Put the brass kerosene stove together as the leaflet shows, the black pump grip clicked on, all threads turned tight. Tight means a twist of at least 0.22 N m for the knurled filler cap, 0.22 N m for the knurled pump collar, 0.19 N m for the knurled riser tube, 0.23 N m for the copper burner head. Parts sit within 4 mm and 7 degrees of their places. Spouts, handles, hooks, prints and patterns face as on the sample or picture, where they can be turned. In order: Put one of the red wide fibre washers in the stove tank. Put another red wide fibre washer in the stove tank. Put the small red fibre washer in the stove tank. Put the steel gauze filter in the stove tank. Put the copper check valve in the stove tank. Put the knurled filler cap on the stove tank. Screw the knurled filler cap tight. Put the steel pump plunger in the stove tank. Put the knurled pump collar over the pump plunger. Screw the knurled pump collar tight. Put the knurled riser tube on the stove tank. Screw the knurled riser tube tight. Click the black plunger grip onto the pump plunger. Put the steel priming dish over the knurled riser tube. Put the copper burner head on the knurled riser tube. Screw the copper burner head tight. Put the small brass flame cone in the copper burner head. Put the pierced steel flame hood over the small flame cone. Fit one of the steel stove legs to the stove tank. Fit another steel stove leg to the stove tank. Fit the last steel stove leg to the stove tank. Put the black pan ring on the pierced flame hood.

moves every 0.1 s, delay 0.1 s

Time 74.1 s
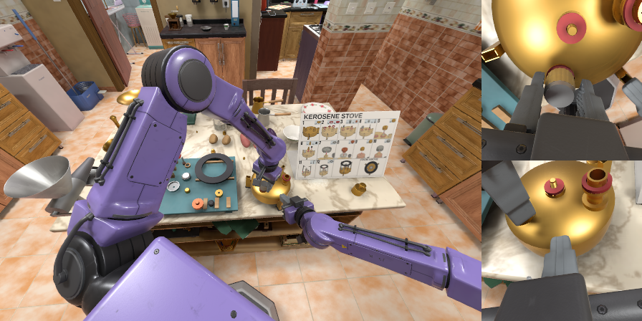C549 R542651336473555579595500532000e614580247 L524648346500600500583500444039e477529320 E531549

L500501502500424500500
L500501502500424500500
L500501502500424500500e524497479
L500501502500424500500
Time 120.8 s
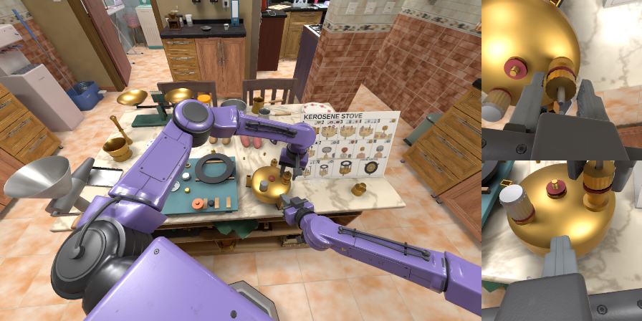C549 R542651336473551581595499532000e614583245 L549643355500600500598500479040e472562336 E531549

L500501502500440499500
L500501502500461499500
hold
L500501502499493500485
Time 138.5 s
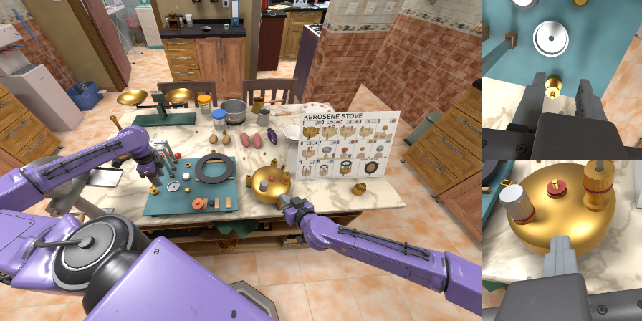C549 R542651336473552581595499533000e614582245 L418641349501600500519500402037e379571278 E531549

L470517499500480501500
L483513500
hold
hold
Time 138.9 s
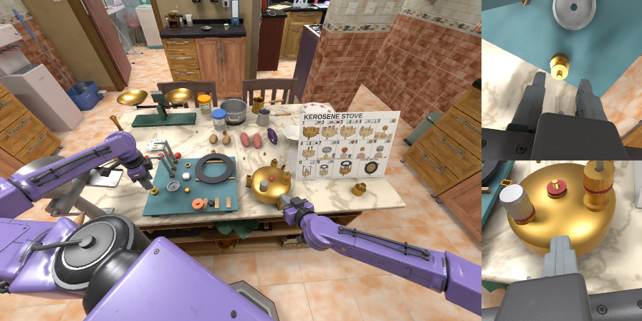C549 R542651336473552581595499533000e614582245 L408645348500600500540500408037e378571273 E531549

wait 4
L502502502
L502502503
hold
hold
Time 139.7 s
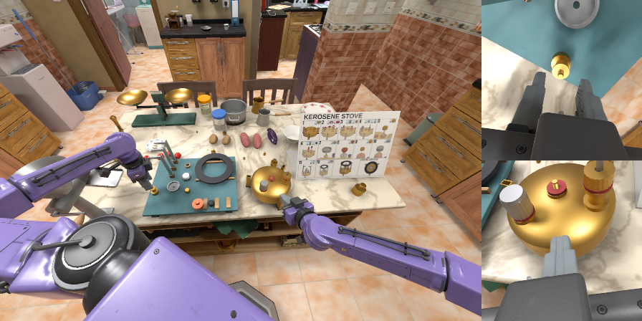C549 R542651336473552581595499533000e614582246 L408646348500600500541500409037e378571273 E531549

hold
L500502502
L500509502
L500517501
L500525501
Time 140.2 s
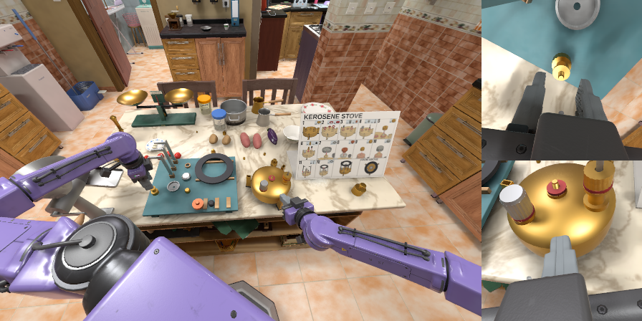C549 R542651336473552581595499532000e614582246 L408647348500600500541500409037e378571273 E531549

L500529501
L500530502
L501530502
L501527501
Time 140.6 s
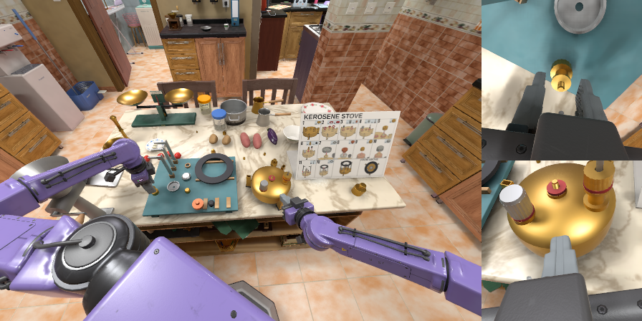C549 R542651336473552581595499532000e614582245 L408654348500600500541500409037e378572275 E531549

L501524501
L500517501
L500511501
L500506501
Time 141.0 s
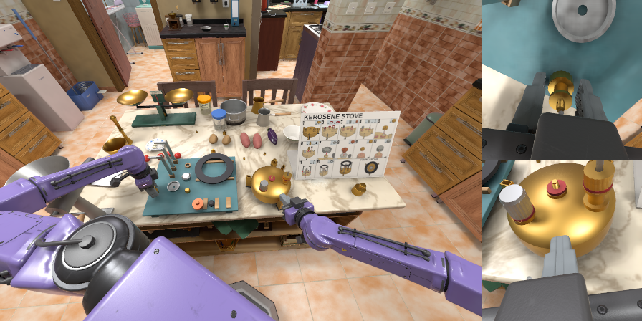C549 R542651336473552581595499532000e614582245 L408662348500600500541500409037e379573278 E531549

hold
hold
L501501502499500500482
hold
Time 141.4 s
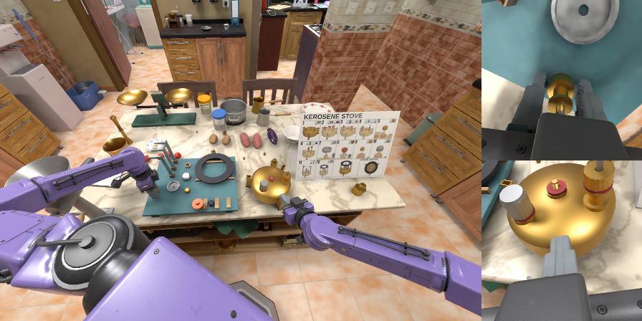C549 R542651336473552581595499532000e614582246 L408663348500600500541500409037e379573278 E531549

hold
L500501501500500500500
hold
hold
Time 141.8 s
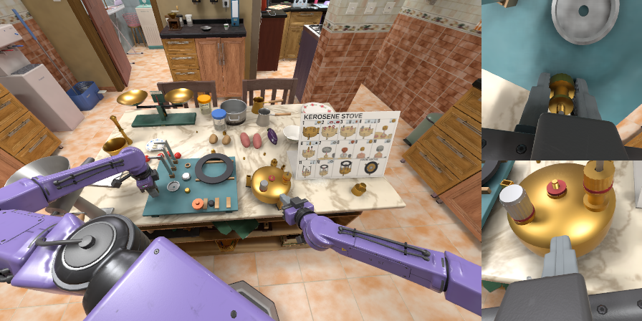C549 R542651336473552581595499532000e614582246 L408663348500600500541500409028e379573279 E531549

hold
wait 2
L501492502
L503483502500499500500
L515475503500494500500
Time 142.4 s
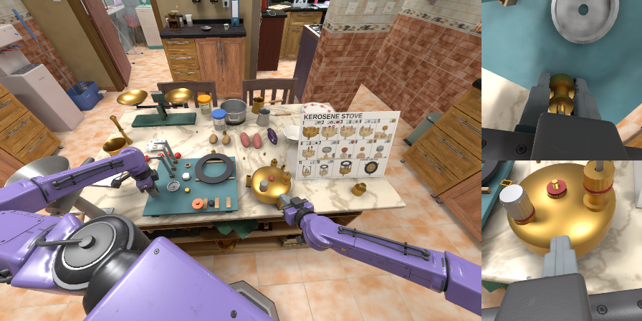C549 R542651336473552581595499532000e614582245 L408662348500600500541500409028e379573278 E531549

L530472504500487500500
L547474505499480500500
L560478507499474500500
L568483507499471500500
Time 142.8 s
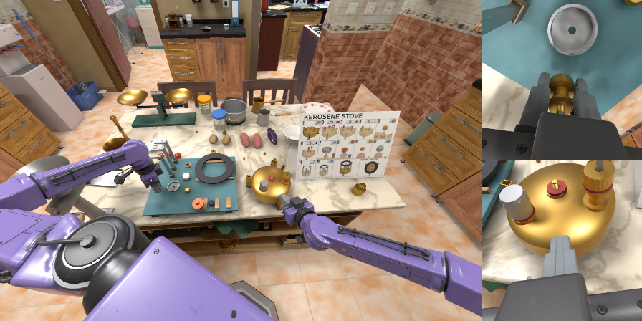C549 R542651336473551581595499532000e614582246 L414655349500600501549500413028e379572279 E531549

L573487507500469500500
L575488507500468499500
L576489507500467499500
L576488508500467499500
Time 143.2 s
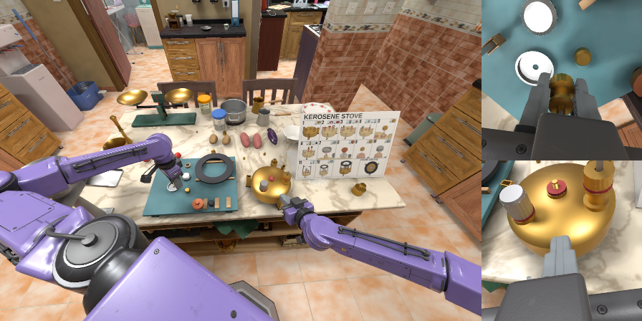C549 R542651336473551581595499532000e614582246 L435650351500600500573500432028e382571291 E531549

L576489508500467500500
L576488508500467500500
L576488508500467500500
L576488507500467499500
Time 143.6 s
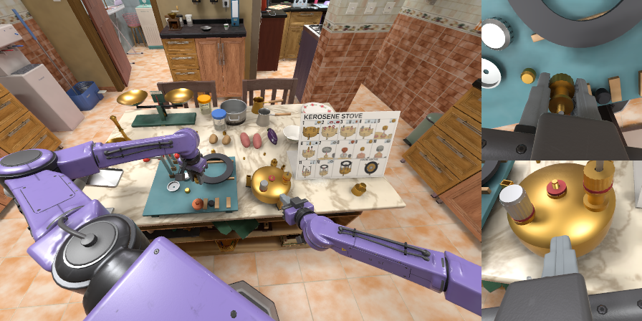C549 R542651336473552581595499532000e614582245 L460646353500600500593500464028e390573307 E531549

L575488508500466499500
L576489507500466499500
L575489508500467499500
L575489507500467500500e561498540
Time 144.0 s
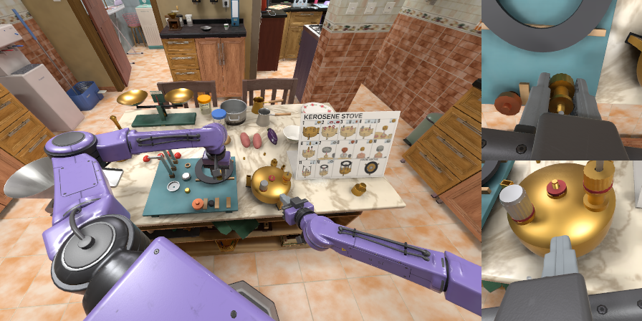C549 R542651336473552581595499532000e614582245 L482642354500600500600500497028e403574322 E531549

L575488508500467500500e562497535
L576488507500467500500e565495531
L576488508500467499500e567494525
L575490507500467499500e568493520
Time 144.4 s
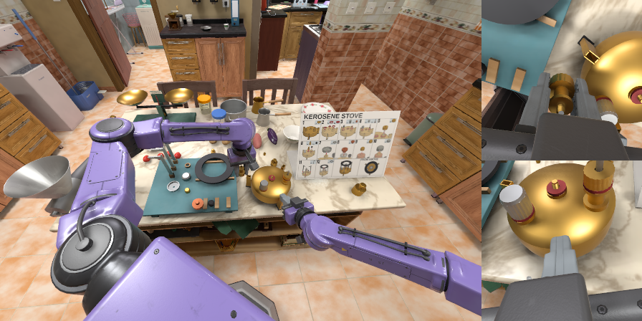C549 R542651336473551581595499532000e614582245 L504638356499600500595501531028e422573334 E531549

L573494507500468499500e569495515
L567503507500471499500
L559514507500474499500
L542522506501481499500
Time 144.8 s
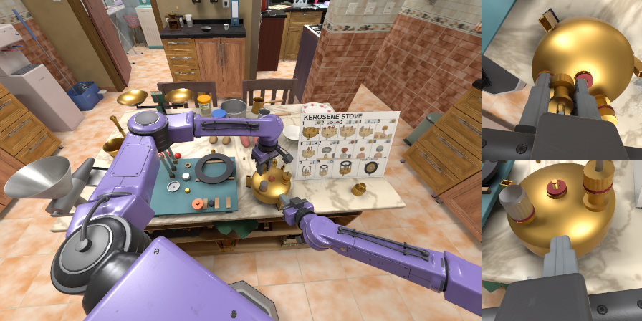C549 R542651336473551581595499532000e614583246 L526637358500600500581501559028e443571339 E531549

L526525505501488500500
L512519503
L504512503
hold
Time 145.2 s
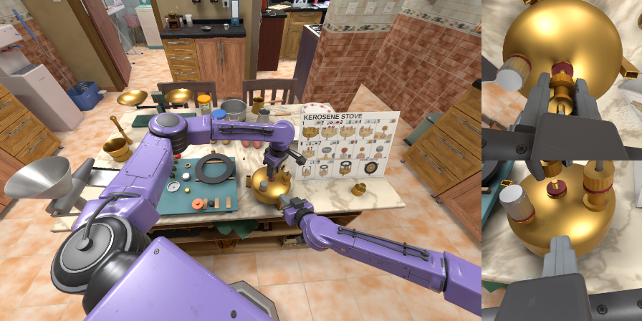C549 R542651336473551581595499532000e614583245 L534644358500600500572500569028e454573340 E531549

hold
L500502502
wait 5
L500501502
hold
hold
L500502501
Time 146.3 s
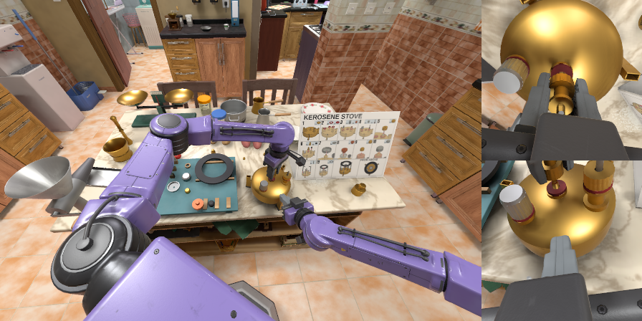C549 R542651336473552581595499532000e614583246 L534644359500600501572500569028e454573340 E531549

L500504501
L500506501
L500507502
L501507502
L501507502
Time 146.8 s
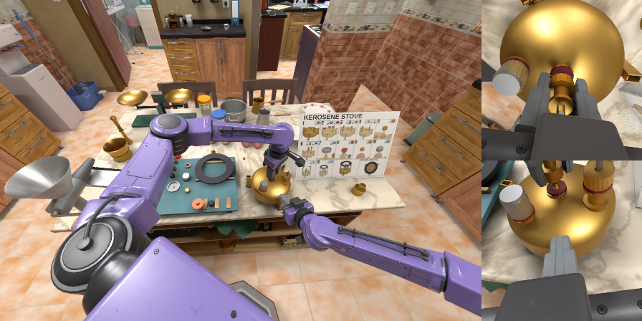C549 R542651336473552581595499532000e614583246 L534646359500600500572500569028e454574340 E531549

L501508501e500508500
L500508501e500507500
L500508501
L500507502
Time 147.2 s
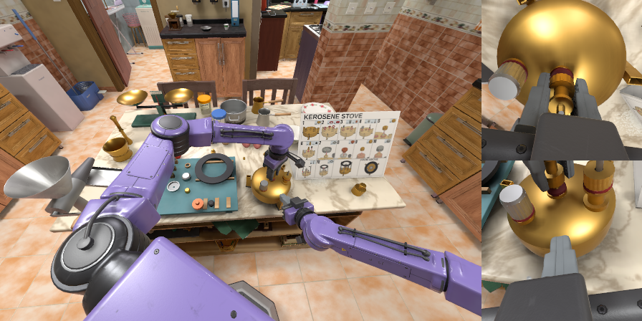C549 R542650336473551581595499532000e614582245 L534647359500600501572500569028e455575340 E531549

L500507502
hold
hold
R500501502500500500500 L500501502
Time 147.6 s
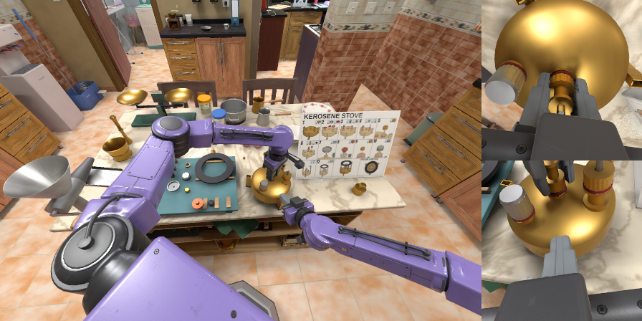C549 R542650336473551581595499532000e614582246 L534648359500600500572500569028e455575340 E531549

hold
hold
hold
hold
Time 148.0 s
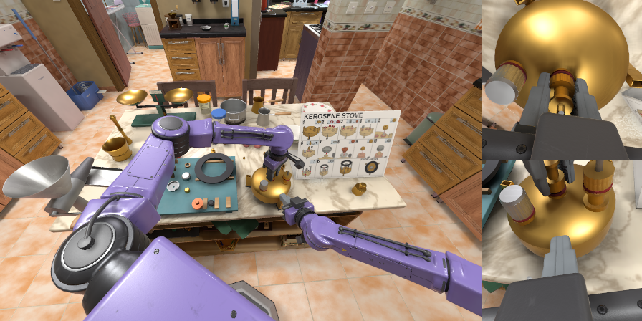C549 R541650336472551581595499532000e614582245 L534648358500600500572500569027e455575339 E531549

R500501501
L500501501500502500500
R500503501 L500501501500520500500
R500505501 L500501501500542500500e499506500
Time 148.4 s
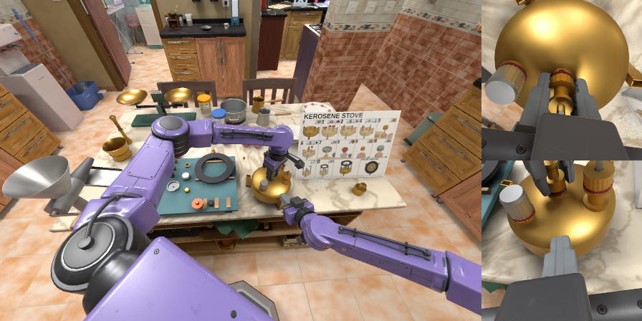C549 R541650336473551581595499532000e614582245 L534648358500600500573500569027e455575339 E531549

R500507501 L500501501500562500500
R500509501 L500501501500573500500e497514499
R500510501 L500501501500577500500
L500501501500578500500e497516498
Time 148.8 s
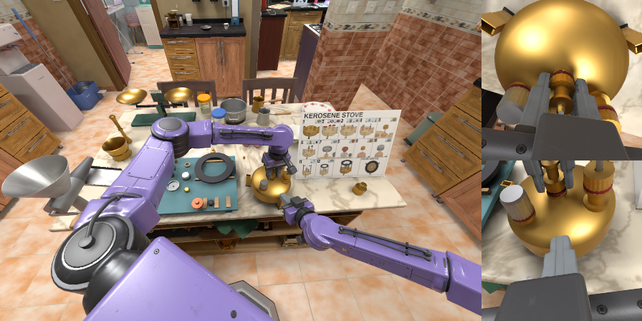C549 R541650336472550582595499533000e614582245 L534648359500600500599500517027e454576339 E531549

L500501501499579500500
L500501501499579500500e498515498
L500501501500579500500
L500501501500579500500e498514498
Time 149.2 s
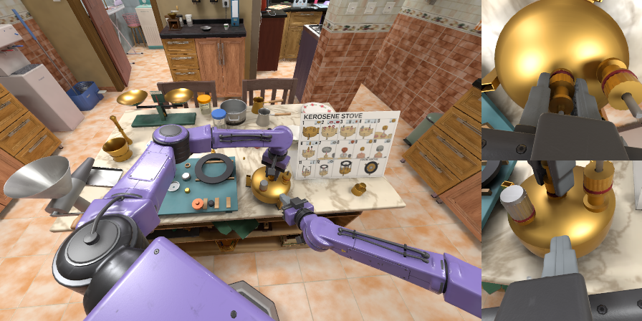C549 R541651336472550582595499533000e614583245 L534649359500600500580500441027e454581339 E531549

L500501501500579500500
L500501501500579501500e500512498
L500501501500579501500
L500501501500577501500e501511498
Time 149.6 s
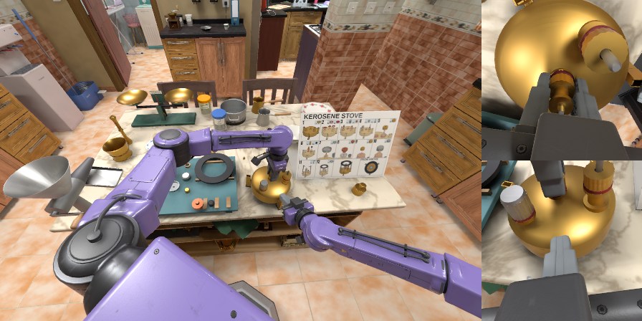C549 R541650336472550582595499533000e614583245 L534648359500600500513500401027e453585338 E531549

L500501501500566501500
L500501501500551501500
L500501501500538500500
L500501501500530500500e500505499
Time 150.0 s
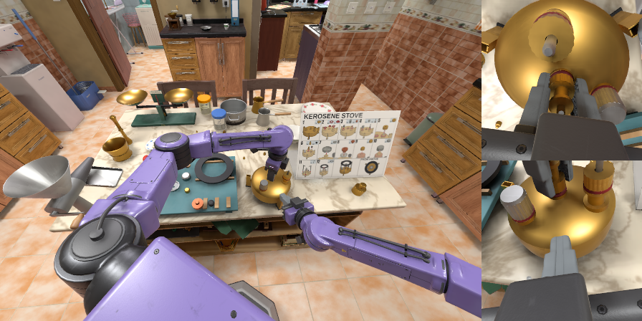C549 R542650336472550582595499533000e614583245 L534648359500600500449500414027e453587338 E531549

L500501501500527500500
L500501501500528500500
L500501501500540500500e501505499
L500501501500555500500e501508498
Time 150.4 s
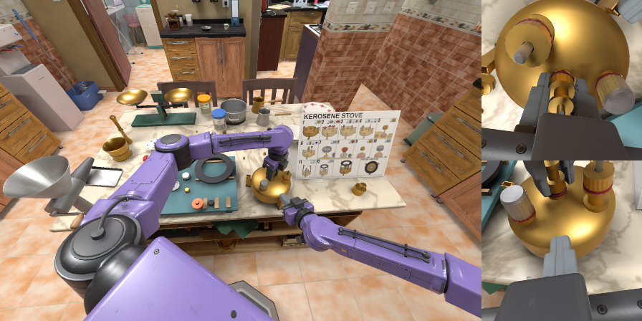C549 R541650336472550582595499533000e614583245 L534648359500600500426500433027e453588338 E531549

L500501501500568500500
L500501501500575500500e501511497
L500501501500577500500
L500501501500578500500e501512497
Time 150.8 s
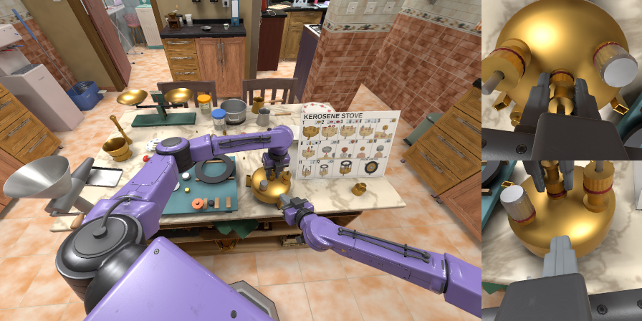C549 R541650336472550582595499533000e614583245 L534649359500600500400500493027e453591337 E531549

L500501501500579500500
L500501501500579500500e501513496
L500501501500579500500
L500501501500579500500e501511496
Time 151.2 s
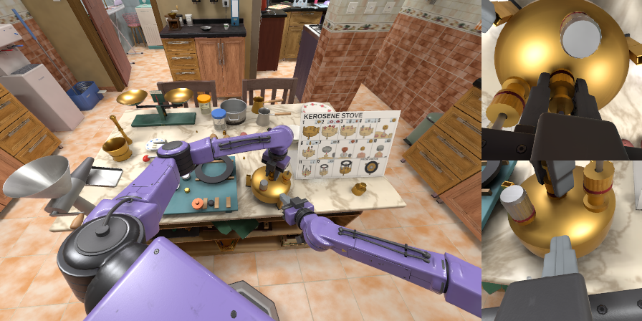C549 R541650336472550582595499533000e614583245 L534648359500600500426500567027e453594336 E531549

L500501501500579500500
L500501501500577500500e501510496
L500501501500559500500
L500501501500537500500
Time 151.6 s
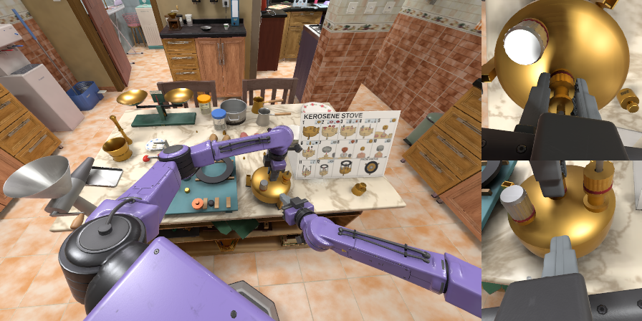C549 R541650336472550582595499533000e614583245 L534649359500600500496500600027e454597335 E531549

hold
hold
hold
hold
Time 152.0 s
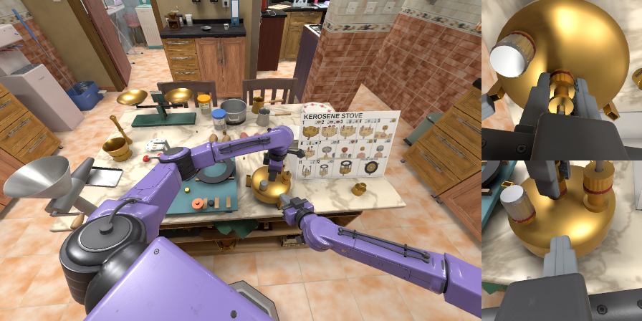C549 R541650336472550582595499533000e614583245 L534649359500600500519500598027e454598335 E531549

L500501501500500500510
L500501501500499500508
hold
hold
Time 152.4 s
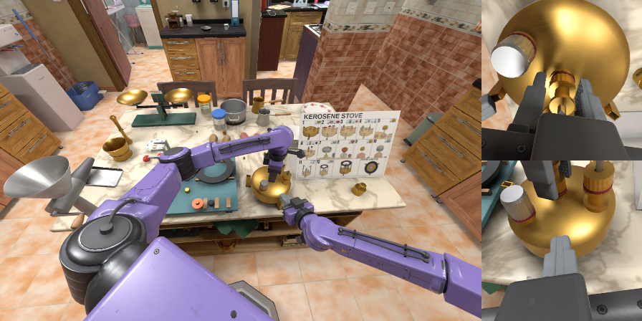C549 R542650336472550582595499533000e614583245 L534649359500600500519500598035e454598335 E531549

L500502502500497500500
L500502502500480500500
L500502502500459500500e499496502
L500501502500440500500
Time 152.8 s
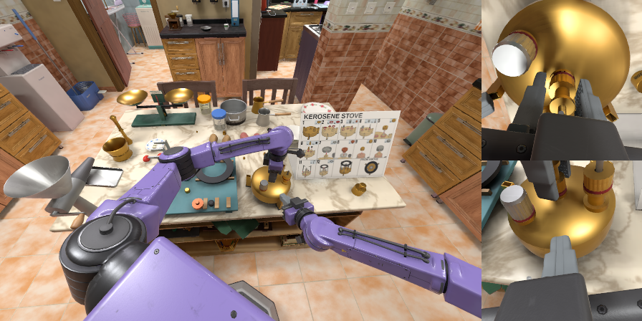C549 R542650336472550582595499533000e614583245 L534649359500600500511500599035e454598335 E531549

L501501502500430500500e499492503
L501501502500426500500
L500502501500424500500e500494502
L500501502500424500500
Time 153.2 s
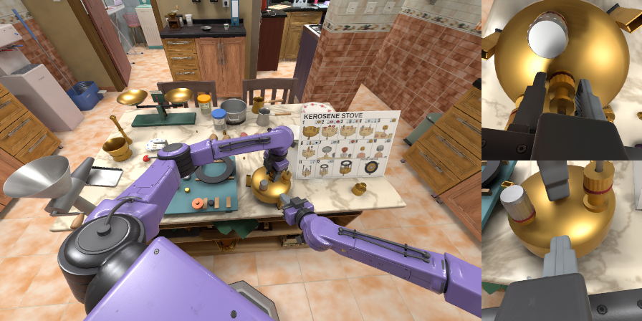C549 R542650336472550582595499533000e614583245 L534649359500600501453499588035e454595336 E531549

L500502502500423500500e499493502
L501501502500423500500
L501501502500423500500e501490503
L500501502500424500500
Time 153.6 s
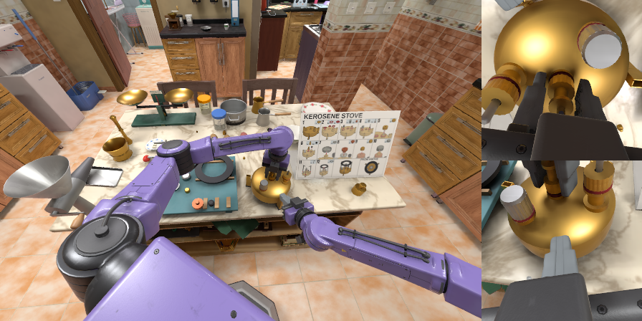C549 R542650336472550582595499533000e614583245 L534649359500600501402499520035e453593337 E531549

L500501502500424499500e498493502
L500502502500424500500
L500501501500423499500e499493502
L500501502499423500500
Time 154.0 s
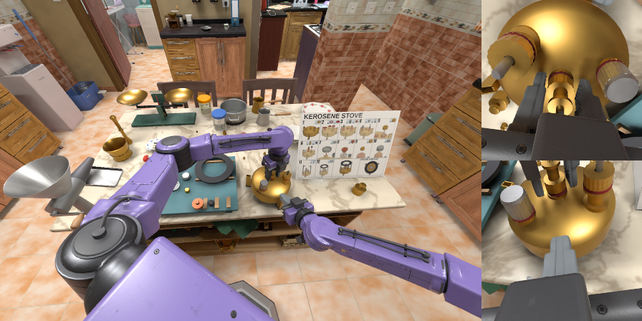C549 R542650336472550582595499533000e614583245 L534649359500600501416500445035e453590337 E531549

L500501502499423500500e500491502
L501501502499424500500
L500502502500424500500e500491502
L501501501500424500500
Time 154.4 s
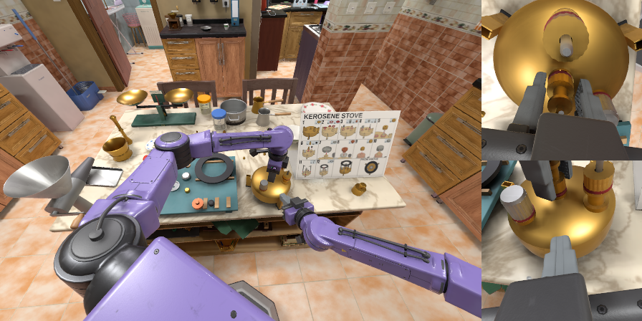C549 R542650336472550582595499533000e614583245 L534648359500600500480500402035e453587338 E531549

L500502501500423500500e500490502
L501501502500423500500
L500501502500423500500e499491501
L501501502500424499500
